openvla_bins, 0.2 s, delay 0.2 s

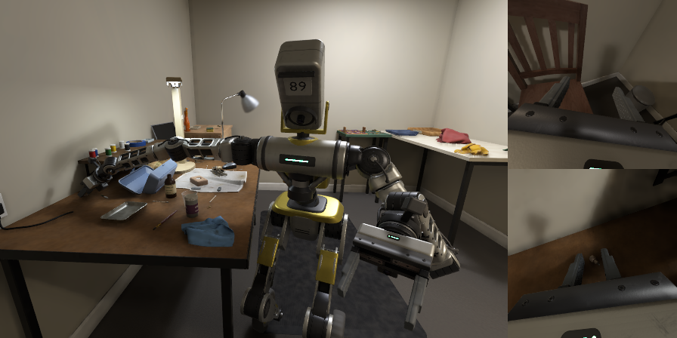R -758 106 1094, -76 57 31, 18 -27 94, 32. L 177 195 357, -58 57 -58, -77 -17 61, 80. Base. Camera 424, 0 -96 -28

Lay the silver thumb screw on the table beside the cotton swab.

128 129 128 128 128 128 75 128 128 128 128 128 128 185 128 128 128
